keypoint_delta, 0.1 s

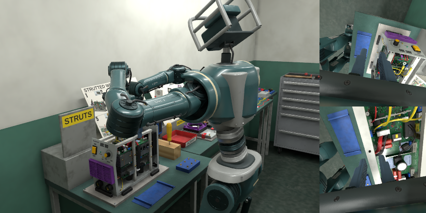R -110 439 1153, 0 100 0, -81 0 59, 26. L -148 334 967, 0 100 1, -81 0 59, 26. Base. Camera 1480, 0 26 97, 100 2 0

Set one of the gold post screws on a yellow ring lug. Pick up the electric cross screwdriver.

R500483500 L500500500500500500500500500 B500500500
